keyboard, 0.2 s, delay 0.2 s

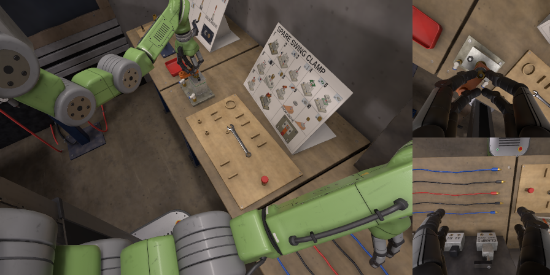R 233 547 118, 0 100 0, -46 0 89, 126, tips 18 -74 147, 18 74 147, -18 74 147, -18 -74 147. L -154 673 796, 0 100 0, 88 0 -48, 13, tips 19 14 147, 18 -15 147, -18 -7 145, -18 8 145. Base. Camera 817, -11 83 54, 99 14 0

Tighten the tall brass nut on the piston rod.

L> z5
